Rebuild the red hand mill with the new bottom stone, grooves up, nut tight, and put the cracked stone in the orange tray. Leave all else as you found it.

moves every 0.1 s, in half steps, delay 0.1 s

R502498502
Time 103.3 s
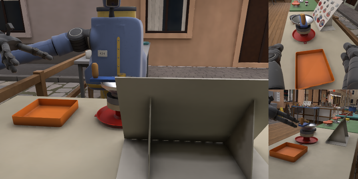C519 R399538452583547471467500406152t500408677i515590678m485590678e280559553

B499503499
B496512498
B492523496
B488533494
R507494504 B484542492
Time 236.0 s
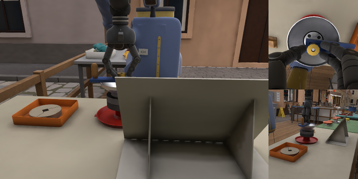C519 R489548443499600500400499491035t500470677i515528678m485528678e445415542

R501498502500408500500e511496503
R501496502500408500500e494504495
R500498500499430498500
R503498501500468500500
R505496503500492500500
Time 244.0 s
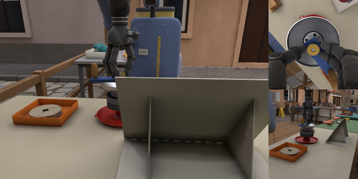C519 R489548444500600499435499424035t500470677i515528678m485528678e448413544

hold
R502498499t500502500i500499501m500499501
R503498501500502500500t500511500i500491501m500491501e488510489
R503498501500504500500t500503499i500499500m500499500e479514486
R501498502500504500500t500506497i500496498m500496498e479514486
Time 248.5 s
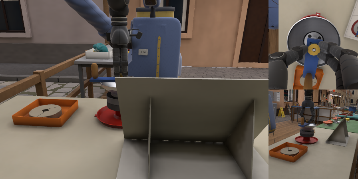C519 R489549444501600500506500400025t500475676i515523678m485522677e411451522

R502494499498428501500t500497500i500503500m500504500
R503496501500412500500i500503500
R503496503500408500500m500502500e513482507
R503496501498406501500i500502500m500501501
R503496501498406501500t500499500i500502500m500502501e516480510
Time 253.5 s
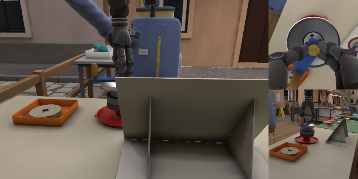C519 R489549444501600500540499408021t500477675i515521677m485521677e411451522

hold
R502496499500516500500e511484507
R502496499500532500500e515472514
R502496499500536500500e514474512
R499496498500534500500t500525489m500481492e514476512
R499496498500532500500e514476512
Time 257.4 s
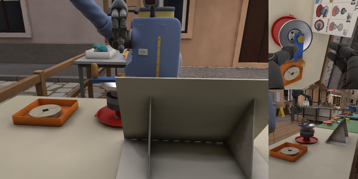C519 R488519449504582442501442418079t500449677i515550678m485550678e395433558

hold
hold
hold
hold
hold
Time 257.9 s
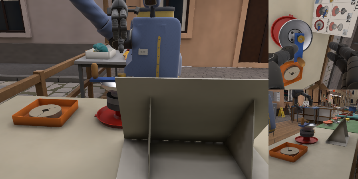C519 R488519449504582442501442418079t500449677i515550678m485550678e395433557

done
